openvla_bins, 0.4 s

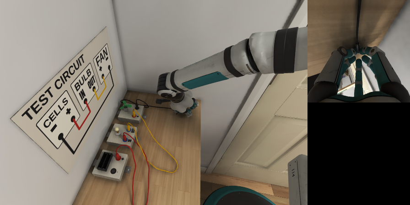R 161 24 762, 45 33 83, 76 -63 -16, 18, tips 0 -18 148, 17 -8 147, 10 13 147, -9 13 147, -15 -5 147. Camera 1452, -1 -69 -72

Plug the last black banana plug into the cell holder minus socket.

123 120 122 87 92 152 60 128 123 127 136 128 128 132 133 128 124 134 128 122 126 128
